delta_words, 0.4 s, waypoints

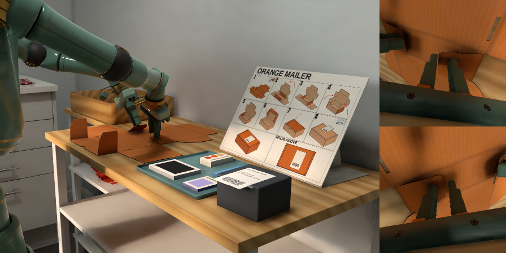R -123 343 1453, -7 90 43, -62 -38 69, 20. L -197 329 1544, 42 88 -21, -42 40 81, 19. Base. Camera 375, 0 22 98, 100 0 0

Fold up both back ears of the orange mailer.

R left 14 up 35 near 16 tipnear 9 cw 1 tipright 1 L left 83 up 36 away 21 tipaway 9 cw 27 tipleft 4 close 6 B500500500
